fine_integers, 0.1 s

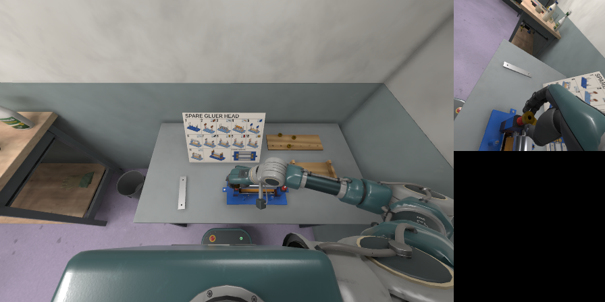R 317 -48 160, 0 0 -100, 29 96 0, 15, tips 6 33 123, 23 61 124, 6 64 124, -10 42 56, -22 41 51. Base. Head 0 60. Camera 120 -5 795, 50 0 -86, 0 -100 0
31674,-4753,15951,-4631,-31042,8,1453,618,3271,12252,2339,6080,12441,583,6369,12448,-1018,4186,5640,-2185,4149,5133,0,0,0,-13,10403

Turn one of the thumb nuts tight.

31598,-4681,16031,-7316,-30508,-9,48,2377,6362,10862,2159,4660,11895,518,4815,11819,-1060,4196,5633,-2142,4136,5132,4,10,2,-21,10401
